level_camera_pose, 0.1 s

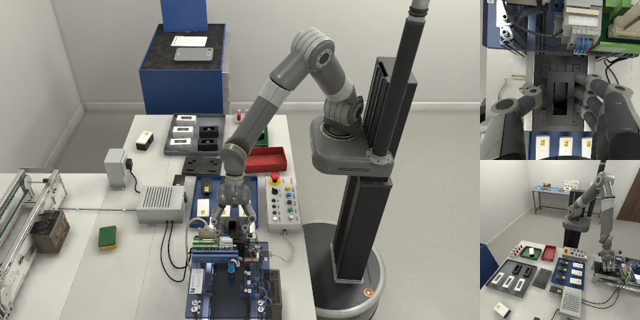R -30 1070 920, -4 93 -37, -100 -4 1, 44, tips 0 -33 175, 30 34 178, 0 34 178, -30 34 177. Base. Camera 1256, 0 64 77, 100 0 0
R493767480496593463400496501044t500500500i500500500m500500500r500500500 B500500500

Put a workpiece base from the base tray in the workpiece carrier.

R492768480498593463400498501029t500526491i500484496m500484496r500486496
